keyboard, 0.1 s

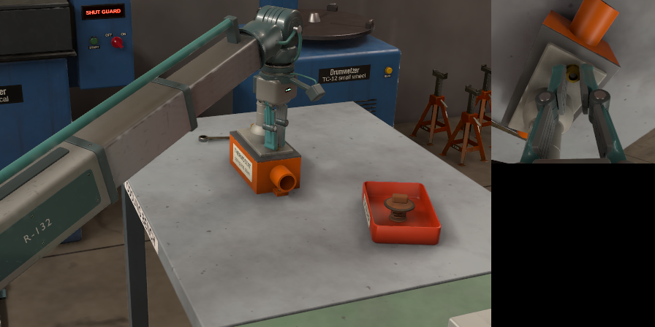R 66 534 1337, 0 100 0, -62 0 -78, 13. Base. Camera 635, 1 40 92, 100 -2 0

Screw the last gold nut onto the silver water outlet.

> e11 x13
